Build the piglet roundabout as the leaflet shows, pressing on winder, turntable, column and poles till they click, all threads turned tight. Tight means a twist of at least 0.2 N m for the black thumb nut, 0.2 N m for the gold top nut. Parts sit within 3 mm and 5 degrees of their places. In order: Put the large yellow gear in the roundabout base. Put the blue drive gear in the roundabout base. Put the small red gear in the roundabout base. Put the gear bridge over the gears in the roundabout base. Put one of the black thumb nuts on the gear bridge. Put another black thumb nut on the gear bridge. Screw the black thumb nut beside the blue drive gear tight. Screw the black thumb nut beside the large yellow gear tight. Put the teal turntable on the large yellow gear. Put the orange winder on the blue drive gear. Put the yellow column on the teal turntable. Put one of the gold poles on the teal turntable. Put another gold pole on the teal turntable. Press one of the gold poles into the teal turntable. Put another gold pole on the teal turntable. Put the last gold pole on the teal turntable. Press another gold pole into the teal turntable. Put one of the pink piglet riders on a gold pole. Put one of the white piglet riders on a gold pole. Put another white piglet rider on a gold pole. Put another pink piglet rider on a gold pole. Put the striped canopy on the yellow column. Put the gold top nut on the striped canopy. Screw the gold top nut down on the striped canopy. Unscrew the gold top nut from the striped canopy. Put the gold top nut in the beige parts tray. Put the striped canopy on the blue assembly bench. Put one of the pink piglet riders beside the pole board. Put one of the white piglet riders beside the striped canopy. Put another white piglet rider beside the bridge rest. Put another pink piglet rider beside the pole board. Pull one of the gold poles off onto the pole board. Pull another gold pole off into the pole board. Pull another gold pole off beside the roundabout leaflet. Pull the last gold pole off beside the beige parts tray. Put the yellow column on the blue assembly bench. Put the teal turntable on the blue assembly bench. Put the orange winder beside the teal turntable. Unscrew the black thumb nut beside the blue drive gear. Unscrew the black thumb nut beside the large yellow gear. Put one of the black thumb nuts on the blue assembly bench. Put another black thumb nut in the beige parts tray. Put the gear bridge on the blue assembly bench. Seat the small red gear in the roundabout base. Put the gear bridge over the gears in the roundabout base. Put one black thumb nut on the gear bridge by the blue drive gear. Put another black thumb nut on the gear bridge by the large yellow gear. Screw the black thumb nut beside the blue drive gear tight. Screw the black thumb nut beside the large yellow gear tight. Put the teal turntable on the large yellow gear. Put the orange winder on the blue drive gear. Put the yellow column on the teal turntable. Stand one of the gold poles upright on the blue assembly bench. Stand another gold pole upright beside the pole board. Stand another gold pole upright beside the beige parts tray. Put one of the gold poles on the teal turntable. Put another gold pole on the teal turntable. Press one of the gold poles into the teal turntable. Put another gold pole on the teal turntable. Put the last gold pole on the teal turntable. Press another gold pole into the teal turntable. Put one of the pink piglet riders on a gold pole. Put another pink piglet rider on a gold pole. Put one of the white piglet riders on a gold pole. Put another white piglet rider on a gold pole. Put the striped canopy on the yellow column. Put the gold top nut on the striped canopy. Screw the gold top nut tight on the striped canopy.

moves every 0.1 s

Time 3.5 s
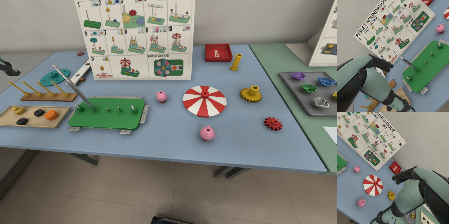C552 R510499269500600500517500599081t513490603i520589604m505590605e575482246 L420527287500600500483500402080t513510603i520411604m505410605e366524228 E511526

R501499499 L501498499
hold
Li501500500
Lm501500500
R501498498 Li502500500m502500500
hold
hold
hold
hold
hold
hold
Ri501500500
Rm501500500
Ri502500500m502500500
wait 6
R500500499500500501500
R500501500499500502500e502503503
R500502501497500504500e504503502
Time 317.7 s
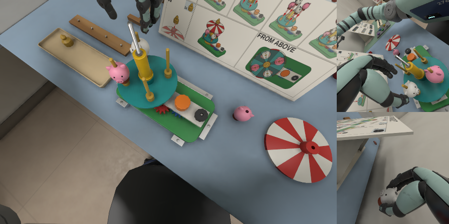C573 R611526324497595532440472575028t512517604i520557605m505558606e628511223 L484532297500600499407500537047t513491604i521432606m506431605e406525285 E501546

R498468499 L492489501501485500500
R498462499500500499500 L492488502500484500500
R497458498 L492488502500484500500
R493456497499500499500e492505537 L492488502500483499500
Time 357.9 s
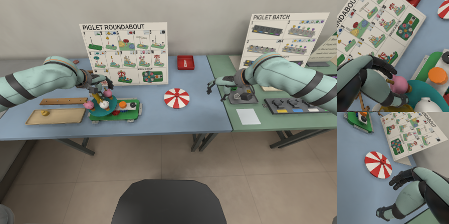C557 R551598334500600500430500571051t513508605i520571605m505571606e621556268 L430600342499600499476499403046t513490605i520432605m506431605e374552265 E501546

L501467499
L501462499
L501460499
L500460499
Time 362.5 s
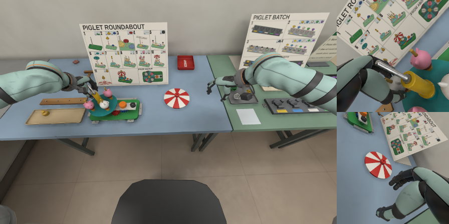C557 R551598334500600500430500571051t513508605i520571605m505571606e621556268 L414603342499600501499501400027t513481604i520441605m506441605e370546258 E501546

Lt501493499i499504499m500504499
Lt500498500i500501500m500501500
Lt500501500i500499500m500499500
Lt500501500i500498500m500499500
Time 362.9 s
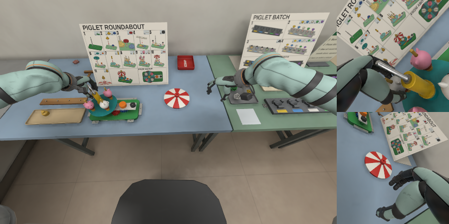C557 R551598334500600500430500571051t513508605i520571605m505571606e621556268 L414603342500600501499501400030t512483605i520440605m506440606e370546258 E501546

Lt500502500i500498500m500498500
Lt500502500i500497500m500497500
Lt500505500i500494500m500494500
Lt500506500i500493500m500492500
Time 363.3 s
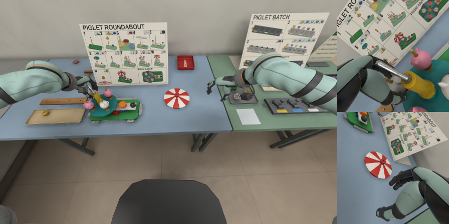C557 R551598334500600500430500571051t513508605i520571605m505571606e621556268 L414603342500600501499501400038t512486605i520435605m506436606e370546258 E501546

hold
hold
hold
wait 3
L501495499
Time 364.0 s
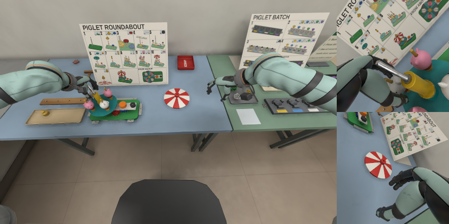C557 R551598334500600500430500571051t513508605i520571605m505571606e621556268 L414603342500600501499501400046t512490605i520432605m506431606e370546258 E501546

L501483499
L500469499
L500460499499500500500
L502456500
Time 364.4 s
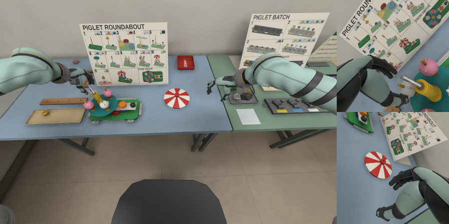C557 R551598334500600500430500571051t513508605i520571605m505571606e621556268 L414591342500600501499501400046t512490605i520431605m506431606e370541257 E501546

L513462505500503500500
L525470512500505500500
L537482520500507500500
L545493524500509500500
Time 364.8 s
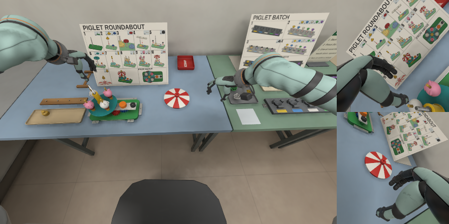C557 R551598334500600500430500571051t513508605i520571605m505571606e621556268 L424579347500600500492500400046t512490605i520431605m506431606e375541267 E501546

L548499524500510500500
L549501521501510500500
L550503517501510500500
L551507513501510499500
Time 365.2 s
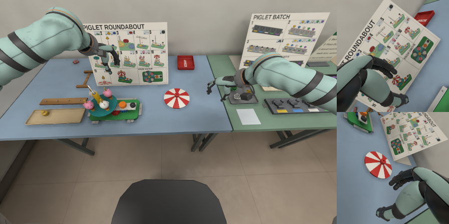C557 R550598334500600500430501571051t513508605i520571605m505571606e621556268 L446579357499600500477499403046t512490605i520431605m506431606e387547283 E501546

L551512508501510499500
L551517504501510500500
L550520499501510500500
L549522495501510499500
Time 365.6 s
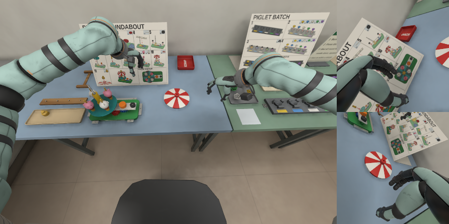C557 R550598334500600500430500571051t513508605i520571605m505571606e621556268 L468587359499600500462500407046t512490605i520431605m506431606e400554293 E501546

L548523493501509499500
L547523493500509500500
L547522493500509500500
L548523493501510499500
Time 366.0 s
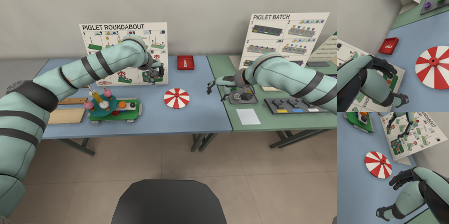C557 R550598334500600500430500571051t513508605i520571605m505571606e621556268 L489597357499600500449499414046t512490605i520431605m506431606e414561299 E501546

L547523493501510499500
L544523493500509499500
L534522495501507499500
L522520496501504500500
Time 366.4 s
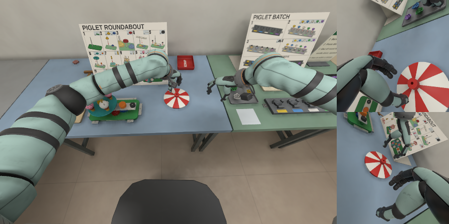C557 R550598333500600500430500571051t513508605i520571605m505571606e621556268 L508608354500600500438500421046t512490605i520431605m506431606e428567301 E501546

L510511497500502500500
L502502498500501499500
hold
hold
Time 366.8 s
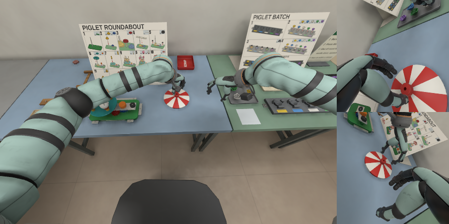C557 R550598334500600500430500571051t513508605i520571605m505571606e621556268 L511611354500600500437500423046t512490605i520431605m506431606e431569301 E501546

hold
hold
L498499499
L497499500
hold
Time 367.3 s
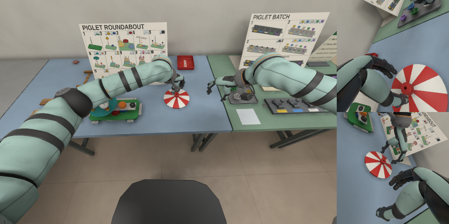C557 R550598334500600500430500571051t513508605i520571605m505571606e621556268 L511611354500600500437500423046t512490605i520431605m506431606e430569301 E501546

L499498499
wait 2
L499509499t500495500i500505500m500505500
L499519499t501494499i500502500m500503499
L499519499t500497500i500502500m500502500
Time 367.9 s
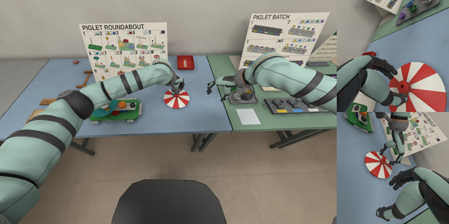C557 R550598334500600500430500571051t513508605i520571605m505571606e621556268 L511616354500600500437500422040t513487605i520434605m506434605e431572300 E501546

L500514499t500498500i500501500m500501500
L499508499t500495500i499503500m500503500
Lt500499500i500501500m500501500
Lt500501500i500501500m500501500
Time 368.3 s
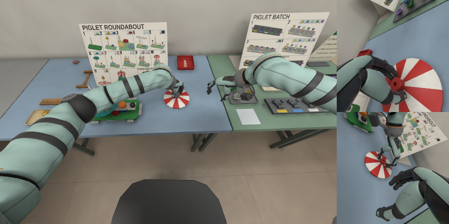C557 R550598334500600500430500571051t513508605i520571605m505571606e621556268 L511620354500600500437500423035t513484604i520436605m506436605e431574299 E501546

hold
Lt500498500i500503500m500503500
Lt500495500i500505500m500505500
Li500505500m500505500
Lt500496500i500505500m500505500
Lt500496500i500505500m500505500
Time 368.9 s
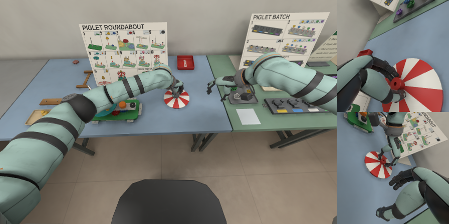C557 R550598334500600500430500571051t513508605i520571605m505571606e621556268 L511620354500600500437500423026t513480605i520441605m506441605e431574299 E501546

Lt500496500i500505500m500505500
Lt500495500i500505500m500505500
Lt500501500i500505500m500506500
Lt500498499i500501499m500501499
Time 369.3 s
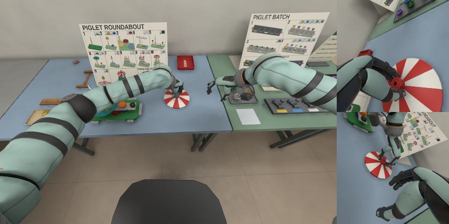C557 R550598334500600500430500571051t513508605i520571605m505571606e621556268 L511620354500600500437500423021t513479605i520446606m506445606e431574299 E501546

Lt501492498i499502499m499502499
Lt501485496i499503498m499503498
Lt501484496i499506499m499505498
L499496499i499507498m500506498
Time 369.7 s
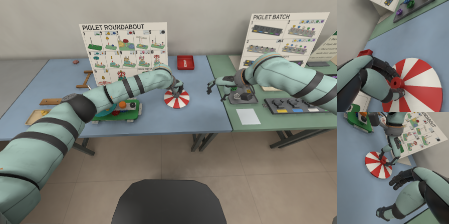C557 R550598334500600500430500571051t513508605i520571605m505571606e621556268 L511620354500600500437500423019t513477604i520445605m505446605e431574299 E501546

L497486498500499500500
L493476497
L479471494500497500500e479484502
L465469491500495500500
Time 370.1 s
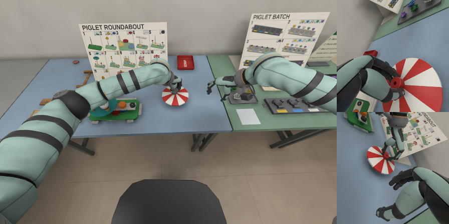C557 R550598333500600500430500571051t513508605i520571605m505571606e621556268 L507612353500600501439500421018t513477604i520446605m505446605e426570300 E501546

L459469490500494500500
L458470489500494500500
L459471489499494500500
L459470490499494500500
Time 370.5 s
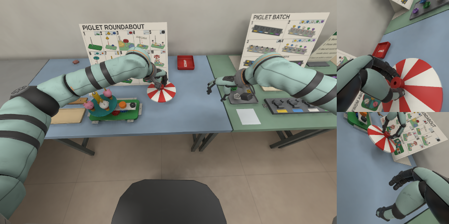C557 R550598334500600500430500571051t513508605i520571605m505571606e621556268 L489599349500600501446501416018t513477604i520446605m505446605e409562296 E501546

L458470490499494500500
L458470490499494501500
L458470489499494501500
L458469489500494500500
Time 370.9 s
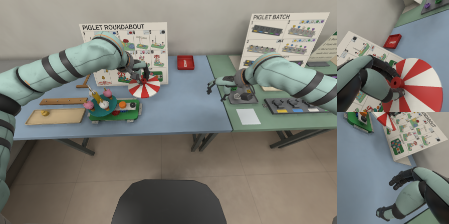C557 R550598334500600500430500571051t513508605i520571605m505571606e621556268 L471587345500600501454501411018t513477604i520446605m505446605e394553289 E501546

L459470490500494500500
L459470490499495500500
L458470489499495500500
L458471489499494500500
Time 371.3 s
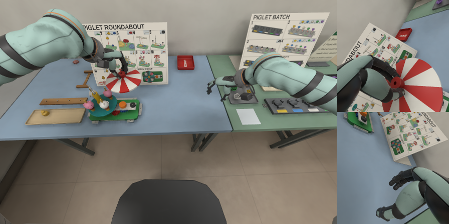C557 R551598334500600500430500571051t513508605i520571605m505571606e621556268 L453574341500600501462501408018t513477604i520446605m505446605e382543278 E501546

L456475489499493501500
L454482489500493501500
L452492488500494500500
L454501488499495500500
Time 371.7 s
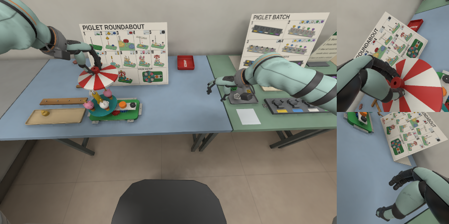C557 R550598334500600500430500571051t513508605i520571605m505571606e621556268 L433567336500600501471501404018t513477604i520446605m505446605e373535262 E501546

L465508491499496500500
L479511495500497500500
L490508497
hold
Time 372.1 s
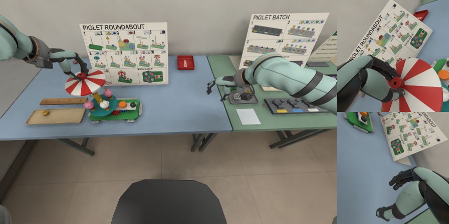C557 R551598334500600500430500571051t513508605i520571605m505571606e621556268 L422572334500600501475501403018t513477604i520446605m505446605e370533253 E501546

L500498499500500501500
hold
hold
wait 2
L501498499
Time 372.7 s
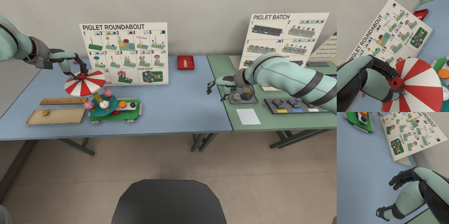C557 R551598334500600500430500571051t513508605i520571605m505571606e621556268 L422572334500600500475500403018t513477604i520446605m505446605e370533253 E501546

L502499499
hold
hold
hold
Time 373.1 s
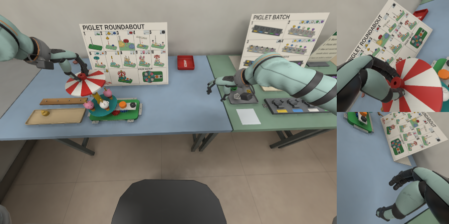C557 R551598334500600500430500571051t513508605i520571605m505571606e621556268 L422572334500600500475500403018t513477604i520446605m505446605e370533253 E501546

L500500498501502500500
L500503497502503499500
L500504497501502499500
L500504498500501500500
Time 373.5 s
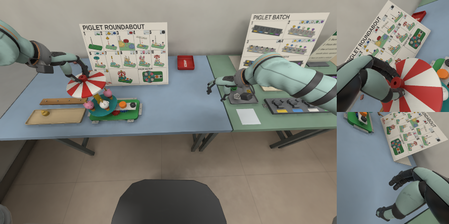C557 R551598334500600500430500571051t513508605i520571605m505571606e621556268 L422574334501600502472502404018t513477604i520446605m505446605e370533252 E501546

L500504499
L500503499
hold
L501499498
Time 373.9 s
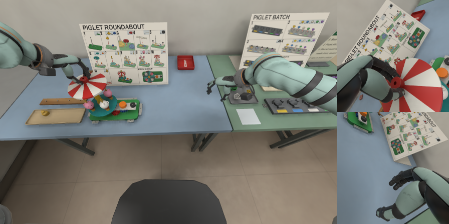C557 R551598334500600500430500571051t513508605i520571605m505571606e621556268 L422575334500600502472502404018t513477604i520446605m505446605e369533252 E501546

hold
hold
L500508499
L500517499
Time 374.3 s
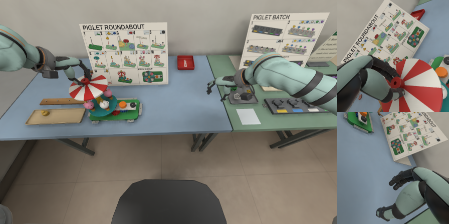C557 R551598334500600500430500571051t513508605i520571605m505571606e621556268 L422578334500600502472502404018t512476604i520446605m505446605e369534252 E501546

L500519499
L500517498
L501512498
L501507499
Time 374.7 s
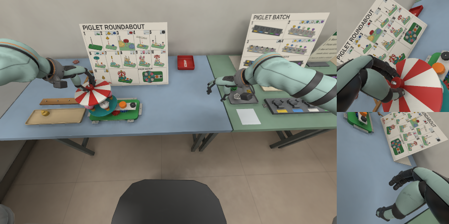C557 R551598334500600500430500571051t513508605i520571605m505571606e621556268 L422585334500600502472502404018t512476604i520446605m505446605e369536252 E501546

L501503499
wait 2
Lt501491497i499506498m500504498
Lt500497499i500502499m500502499
L500498498t500501500i500499500m500499500
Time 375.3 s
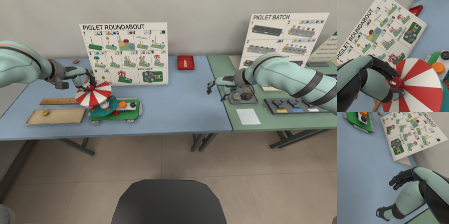C557 R551598334500600500430500571051t513508605i520571605m505571606e621556268 L422586334500600502472502404019t512477604i520446605m505446605e369537253 E501546

Lt500501500i500498500m500498500
Lt500502500i500498500m500498500
Lt500502500i500498500m500498500
Lt500505500i500495500m500494500
Lt501506500i500494500m500493500
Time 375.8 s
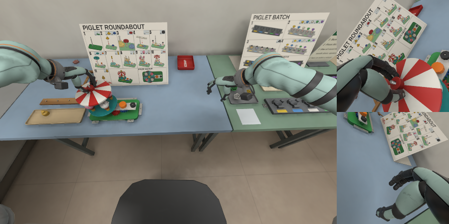C557 R551598334500600500430500571051t513508605i520571605m505571606e621556268 L422586334500600502472502404026t512480604i520442605m505442605e369537252 E501546

Li500495500
Li500497500
hold
hold
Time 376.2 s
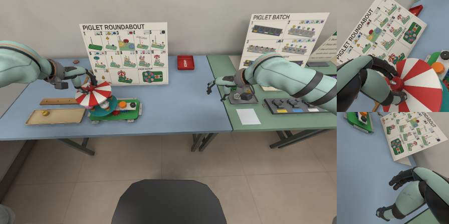C557 R551598334500600500430500571051t513508605i520571605m505571606e621556268 L422586334500600502472502404036t513485604i520437605m505436605e369537252 E501546

L500495499
L500484499
L498475499500499500500
L488483498500493500500
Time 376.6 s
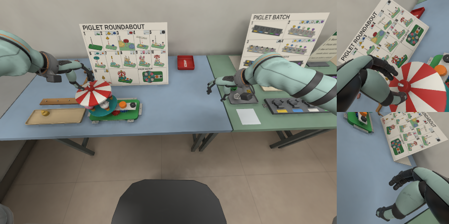C557 R551598334500600500430500571051t513508605i520571605m505571606e621556268 L421579334500600502474502403036t513485604i520436605m505436605e369535252 E501546

L476496497500487500500
L470506496500483500500
L467512496500482500500
L467513497500482500500
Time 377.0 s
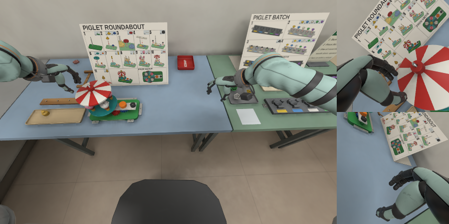C557 R551598334500600500430500571051t513508605i520571605m505571606e621556268 L408583333501600501500502400036t513485604i520436605m505436605e368530246 E501546

L468513497500482501500
L468513497500482501500
L468513497500482500500
L468513497500482500500
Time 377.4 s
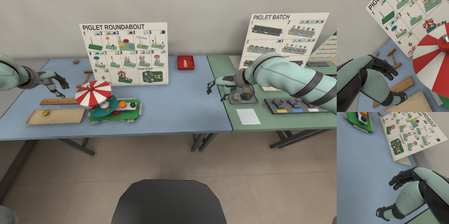C557 R551598334500600500430500571051t513508605i520571605m505571606e621556268 L393590332501600501527501404036t513485604i520436605m505436605e368529243 E501546

L467513496500482501500
L467513496500482501500
L468512497500482500500
L468513497500482500500
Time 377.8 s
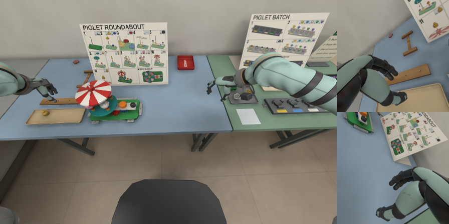C557 R551598334500600500430500571051t513508605i520571605m505571606e621556268 L379596331500600501553500415036t513485604i520436605m505436605e368530242 E501546

L468513497500482500500
L468513497500482501500
L468513497500482501500
L468512497500482500500
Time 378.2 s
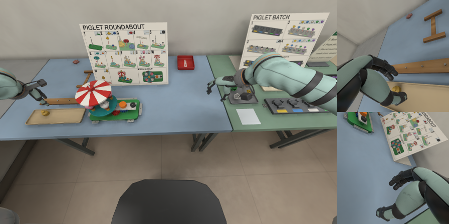C557 R551598334500600500430500571051t513508605i520571605m505571606e621556268 L364603330500600501574500433036t513485604i520436605m505436605e367533244 E501546

L469513497500482500500
L468513496500482501500
L470513496500483501500
L477515497500487501500
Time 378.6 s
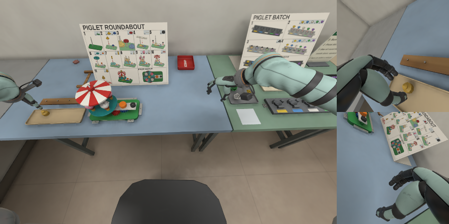C557 R551598334500600500430500571051t513508605i520571605m505571606e622556268 L350610329500600500589500454036t513485604i520436605m505436605e367539247 E501546

L485515498500491501500
L493509499
L499502499500499500500
L501498499
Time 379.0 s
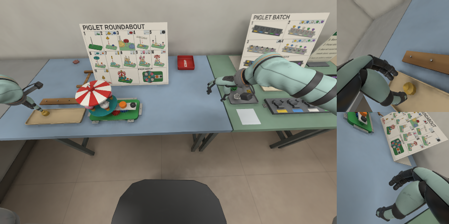C557 R551598334500600500430500571051t513508605i520571605m505571606e622556268 L347614329500600500591500460036t513485604i520436605m505436605e367542248 E501546

hold
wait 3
L501498500
hold
hold
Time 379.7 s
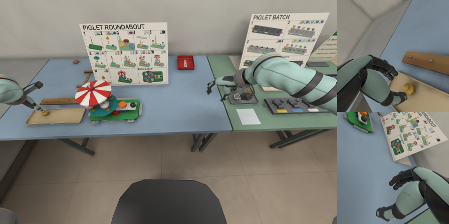C557 R551598334500600500430500571051t513508605i520571605m505571606e622556268 L347613329500600500591500459036t513485604i520436605m505436605e367543249 E501546

hold
L501506498
L501514498
L500518499
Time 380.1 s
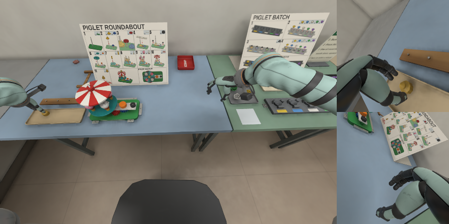C557 R551598334500600500430500571051t513508605i520571605m505571606e621556268 L347618329500600500591500460036t513485604i520436605m505436605e367544249 E501546

L500519499e502509508
L500515499e502507506
L501509499e501508503
L501504498
